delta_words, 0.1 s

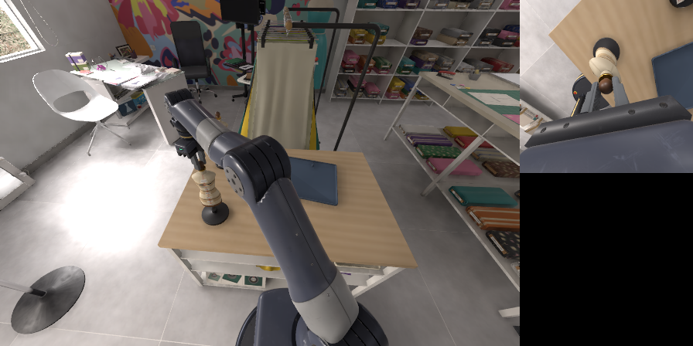R -216 453 491, 1 100 -1, 38 0 93, 24. Base. Head 6 45. Camera 1534, 0 71 70, 100 0 0

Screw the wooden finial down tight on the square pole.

R right 0 cw 1 close 24 B500500500
